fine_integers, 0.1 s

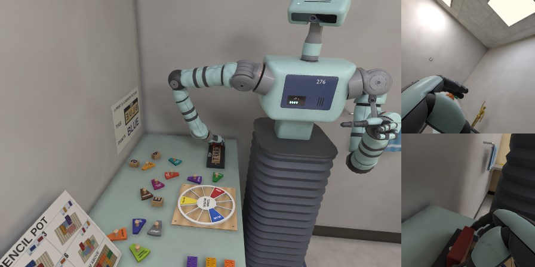R -237 -336 43, -60 0 -80, 0 100 1, 45, tips 14 1 105, 11 80 105, 5 37 55. L 455 8 480, 31 -95 4, -92 -31 -24, 81, tips 13 10 103, 18 -89 104, 3 -89 105. Base. Camera 1023 -324 710, -90 -8 -43, -10 99 3
-23741,-33637,4274,80,-25032,-73,4524,1359,94,10451,1114,8028,10534,516,3728,5469,45534,756,48002,13188,-12259,16353,8060,1270,1025,10334,1784,-8897,10429,340,-8945,10527,0,0,0

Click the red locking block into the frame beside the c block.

-23794,-33650,4790,79,-25028,-73,5619,1306,-673,10432,1222,8751,10424,516,3740,5974,45540,738,47975,13191,-12246,16347,8060,1268,1024,10334,1784,-8896,10429,340,-8944,10527,-6,-8,2
